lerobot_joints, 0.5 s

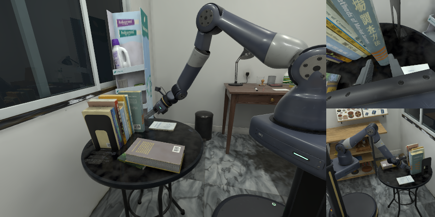R joints 57 66 81 -63 -30 38, 480 -474 97, 73 -32 -61, -41 -91 -1, 38. Torso joints 501. Base. Camera 589 306 390, -24 -92 -31, -96 26 -4
{"j1.pos": 57.3, "j2.pos": 66.0, "j3.pos": 81.2, "j4.pos": -62.6, "j5.pos": -29.7, "j6.pos": 37.8, "grip.pos": 34, "t1.pos": 500.9, "forward.pos": 0.0, "left.pos": 0.0, "turn_left.pos": 0.0}

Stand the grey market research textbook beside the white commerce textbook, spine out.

{"j1.pos": 57.4, "j2.pos": 67.9, "j3.pos": 80.3, "j4.pos": -61.3, "j5.pos": -30.1, "j6.pos": 36.2, "grip.pos": 12, "t1.pos": 501.0, "forward.pos": 0.1, "left.pos": 0.0, "turn_left.pos": 0.0}
